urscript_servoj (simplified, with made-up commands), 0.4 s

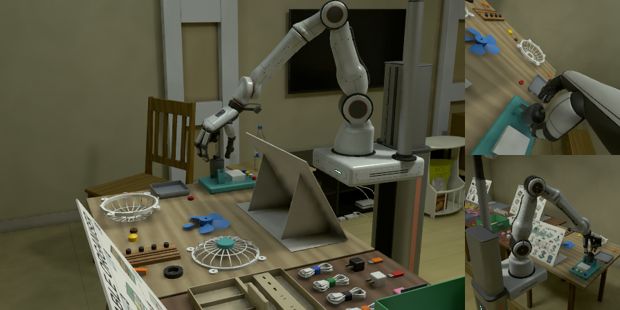R joints 23 9 127 58 16 -93, 576 -157 137, 3 -12 -99, 99 10 2, 70, tips 21 21 177, 34 112 178, 9 112 178, -14 57 94, -30 56 85. Torso joints 583. Base. Camera 1085 1624 631, -30 -92 -26, -95 31 -1
servoj([0.4053, 0.1651, 2.2142, 1.0198, 0.2839, -1.6188])
rq_move(124)
set_thumb([0.021, 0.021, 0.177])
set_index([0.034, 0.112, 0.178])
set_middle([0.009, 0.112, 0.178])
set_ring([-0.014, 0.057, 0.094])
set_little([-0.030, 0.056, 0.085])
set_torso([0.583])
set_base([0.000, 0.000, 0.0000])

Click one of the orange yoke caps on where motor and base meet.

servoj([0.4044, 0.1155, 2.1902, 0.7569, 0.3376, -1.3741])
rq_move(125)
set_index([0.034, 0.111, 0.178])
set_middle([0.009, 0.113, 0.178])
set_little([-0.030, 0.055, 0.085])
set_base([0.000, 0.000, -0.0001])
